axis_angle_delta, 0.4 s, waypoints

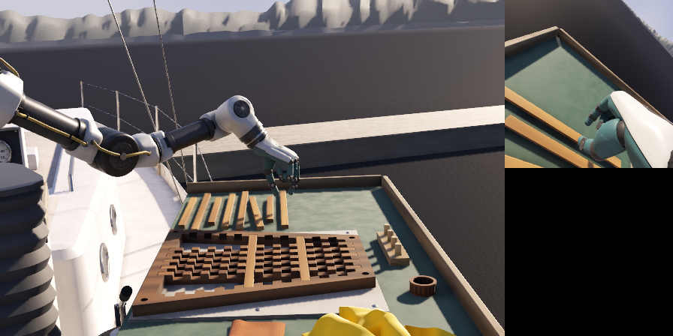R 689 -220 56, 1 -1 -100, 81 -58 1, 10, tips 15 29 125, 15 64 125, 6 44 74, -10 41 66, -22 39 59. Base. Camera -211 -1449 448, 54 81 -21, 83 -56 -5

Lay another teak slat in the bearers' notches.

position: 0.2 -0.1 -4.2; rotation: -0.59 -0.80 -0.14 0.1; gripper: 1.0; thumb: 0.0 0.0 0.0; index: -0.1 0.0 0.0; middle: 0.0 0.0 0.0; ring: 0.0 0.0 0.0; little: 0.1 0.0 -0.1
